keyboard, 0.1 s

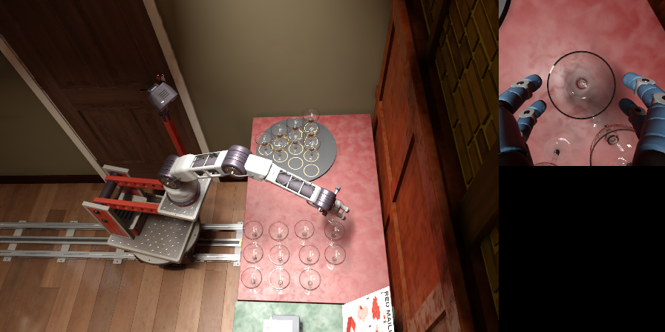R 152 1734 910, 21 93 31, 83 0 -56, 98, tips 19 -56 147, 18 58 147, -18 58 147, -18 -57 147. Base. Camera 1852, -11 82 56, 99 13 0

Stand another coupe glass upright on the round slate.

> f4 x16 index 0 -3 0 middle 0 -3 0 ring 0 4 0
